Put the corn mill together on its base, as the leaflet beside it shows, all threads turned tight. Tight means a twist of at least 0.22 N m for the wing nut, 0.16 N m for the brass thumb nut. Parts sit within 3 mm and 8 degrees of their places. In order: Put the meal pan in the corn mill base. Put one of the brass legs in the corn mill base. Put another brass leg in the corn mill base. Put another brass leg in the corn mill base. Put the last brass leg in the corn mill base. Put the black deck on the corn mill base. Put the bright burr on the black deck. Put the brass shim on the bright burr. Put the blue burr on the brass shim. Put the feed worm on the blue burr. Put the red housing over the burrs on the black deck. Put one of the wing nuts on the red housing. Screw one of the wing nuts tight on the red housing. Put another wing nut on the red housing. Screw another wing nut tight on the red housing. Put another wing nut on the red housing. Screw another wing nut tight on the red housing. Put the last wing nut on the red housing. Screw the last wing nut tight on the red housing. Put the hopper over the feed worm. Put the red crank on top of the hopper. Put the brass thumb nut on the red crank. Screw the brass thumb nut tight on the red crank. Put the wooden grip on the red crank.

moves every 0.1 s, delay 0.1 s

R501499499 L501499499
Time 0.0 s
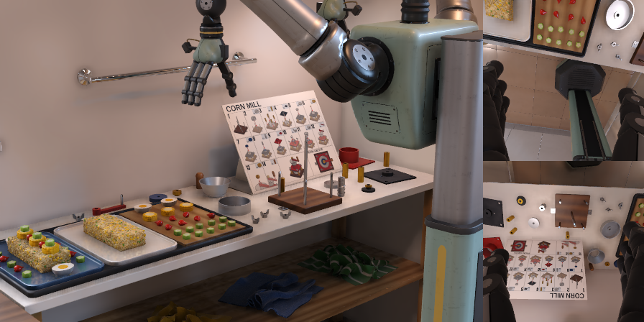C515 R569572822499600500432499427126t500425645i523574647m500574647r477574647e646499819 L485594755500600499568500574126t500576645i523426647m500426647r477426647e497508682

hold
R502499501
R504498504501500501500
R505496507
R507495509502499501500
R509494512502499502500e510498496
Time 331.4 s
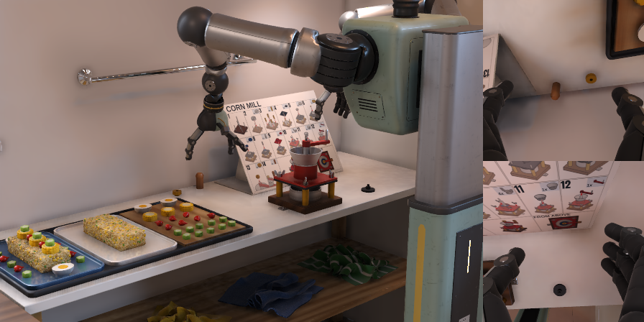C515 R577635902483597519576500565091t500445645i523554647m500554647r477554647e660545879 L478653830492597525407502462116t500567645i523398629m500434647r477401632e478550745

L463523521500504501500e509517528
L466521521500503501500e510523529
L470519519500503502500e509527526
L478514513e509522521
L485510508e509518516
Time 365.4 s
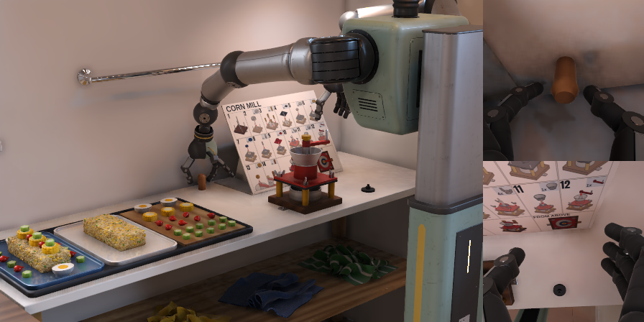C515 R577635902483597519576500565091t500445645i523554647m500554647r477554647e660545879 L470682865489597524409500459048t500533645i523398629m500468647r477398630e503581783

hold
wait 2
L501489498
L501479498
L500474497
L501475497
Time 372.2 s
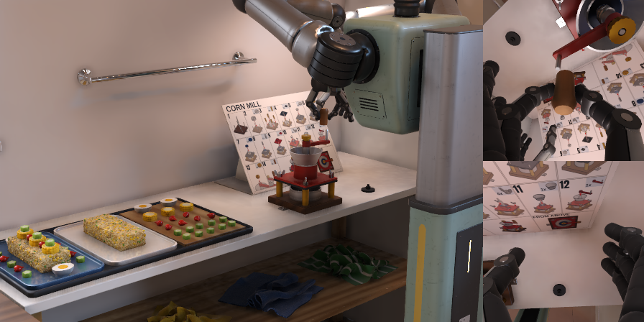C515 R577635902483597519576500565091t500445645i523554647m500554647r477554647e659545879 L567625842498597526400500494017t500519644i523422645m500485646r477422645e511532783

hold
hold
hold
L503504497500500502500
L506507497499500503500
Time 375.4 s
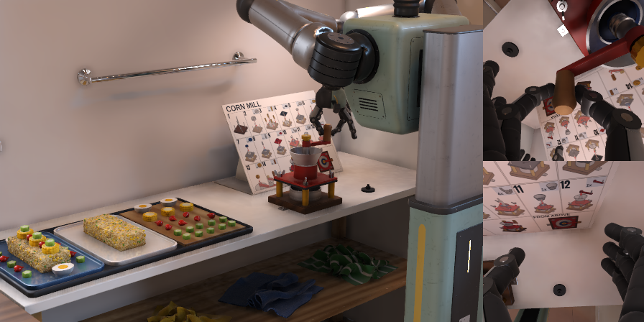C515 R577635902483597519576500565091t500445645i523554647m500554647r477554647e659545879 L569637840497597525400497497017t500519645i523422645m500485646r477422645e514539788

Lt500501500m500499500
hold
Lt500501499m500499499
hold
Lt500505500i500498499m500495500r500498499
Lt500508500i500487493m500491500r500488494
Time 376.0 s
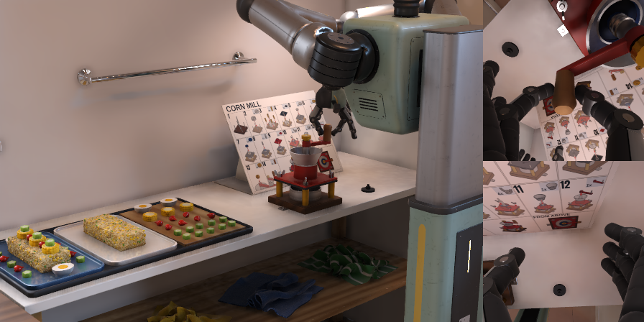C515 R577635902483597519576500565091t500445645i523554647m500554647r477554647e659545879 L569637840497597525400497497022t500521645i523422645m500482646r477422645e514539788

Lt500511500i500484491m500488500r500483491
Lt500512500i500485490m500488500
Lt500513500i500488491m500488500r500487491
Lt500513500i500491493m500488500
Lt500511500i500493495m500489500r500493494
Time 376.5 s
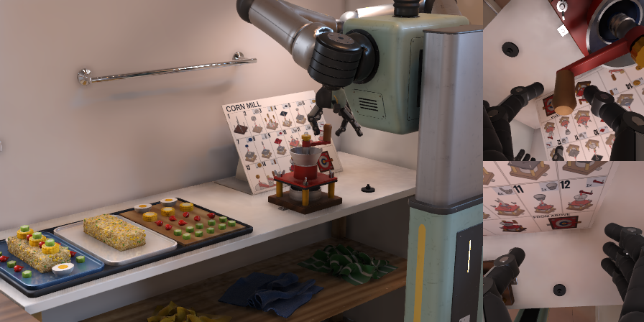C515 R577635902483597519576500565091t500445645i523554647m500554647r477554647e659545879 L569637840497597525400497497049t500535645i523405635m500468647r477405635e514539788

Lt500507500m500493500
Lt500503500
hold
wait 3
L499498498
L497491496
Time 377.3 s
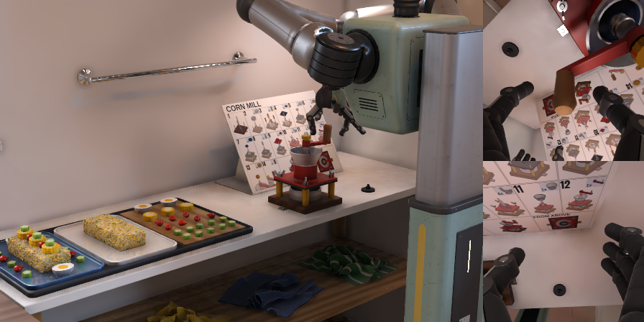C515 R577635902483597519576500565091t500445645i523554647m500554647r477554647e659545879 L569637840497597525400497497069t500544645i523398629m500457647r477398629e514539788

L495480491
L488473480e486482481
L479472467e477480471
L475476461e471484466
L474478460e472487464
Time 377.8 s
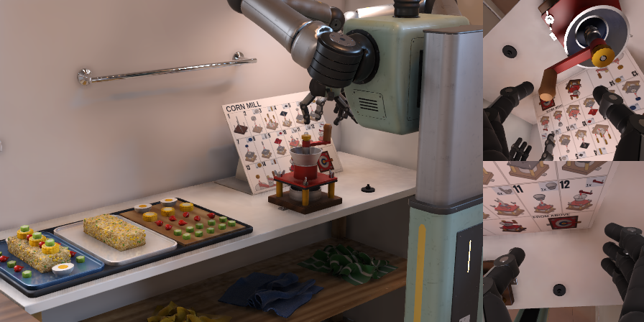C515 R577635902483597519576500565091t500445645i523554647m500554647r477554647e659545879 L562626830497597525400497497069t500544645i523398629m500457647r477398629e507531779

L478483466
L484487475
L490492485
L496497493
hold
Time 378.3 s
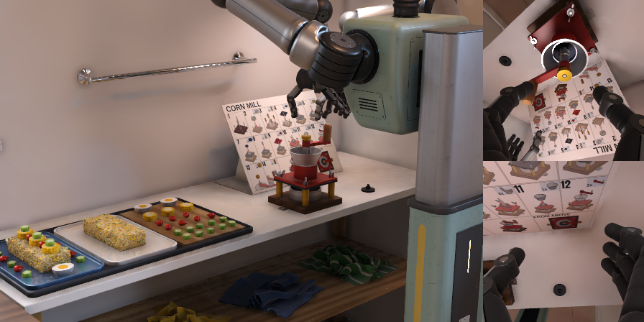C515 R577635902483597519576500565091t500445645i523554647m500554647r477554647e659545879 L553618817497597525400498497069t500544645i523398629m500457647r477398629e496527763

hold
hold
hold
hold
hold
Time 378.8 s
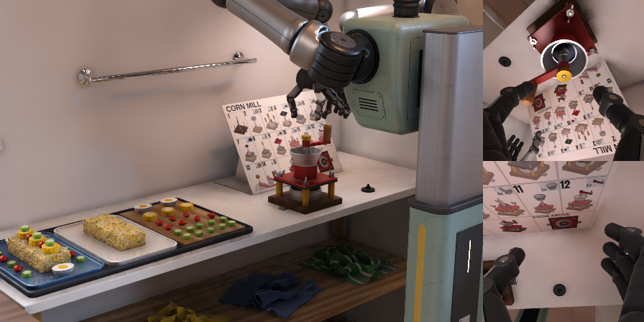C515 R577635902483597519576500565091t500445645i523554647m500554647r477554647e659545879 L553619817497597525400497497069t500544645i523398629m500457647r477398629e496527763

hold
hold
hold
hold
hold
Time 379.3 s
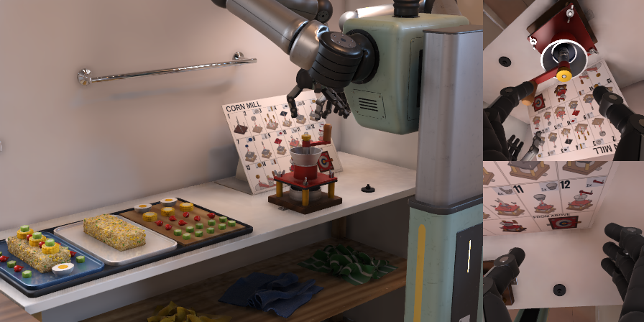C515 R577635902483597519576500565091t500445645i523554647m500554647r477554647e659545879 L553619817497597525400497497069t500544645i523398629m500457647r477398629e496527763

done
